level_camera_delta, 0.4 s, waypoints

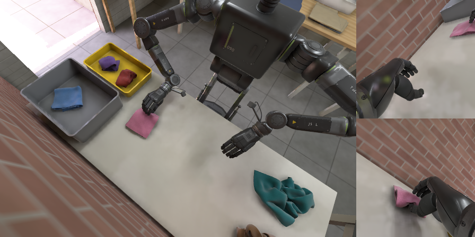R -92 851 431, -45 66 -60, -39 -75 -53, 31, tips 15 24 125, 21 70 126, 4 70 125, -13 71 121, -27 72 109. L 283 739 216, -21 97 -12, 83 25 49, 49, tips 15 -15 124, 21 -79 125, 4 -80 126, -13 -79 121, -27 -82 109. Base. Camera 892, 6 90 42, 100 -7 0

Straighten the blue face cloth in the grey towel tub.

R526500535500500500501t500499500i500500500m500501500r500500500l500501500 L500500500500500500501t500500500i500501500m500500500r500501500l500501500 B500500500
